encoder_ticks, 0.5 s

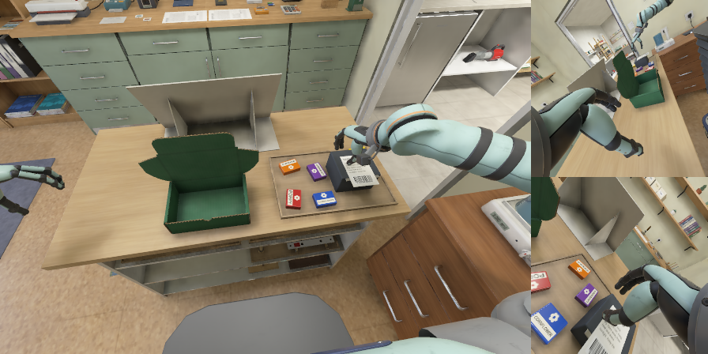R joints 37 77 -39 123 67 -68 68, 462 -272 1025, 9 1 -100, 97 20 9, 40, tips 13 13 104, 18 66 105, 4 66 105. L joints 15 69 1 80 151 -102 -26, 408 425 1044, -8 -35 -93, -53 81 -26, 70, tips 13 2 104, 18 -81 105, 4 -81 105. Torso joints 329. Base. Head -8 50. Camera 93 -10 1451, 60 -9 -80, -14 -99 1
2464,2919,1601,3453,2811,1271,2816,40,13,13,104,18,66,105,4,66,105,2215,2834,2058,2962,3770,886,1756,70,13,2,104,18,-81,105,4,-81,105,329,0,0,2048,1958,2616

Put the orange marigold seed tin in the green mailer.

2600,2709,1513,3298,2814,1157,2826,70,12,-1,104,18,80,105,4,80,105,2214,2834,2059,2963,3771,887,1756,70,13,2,104,18,-80,105,4,-80,105,329,0,0,2048,1959,2615
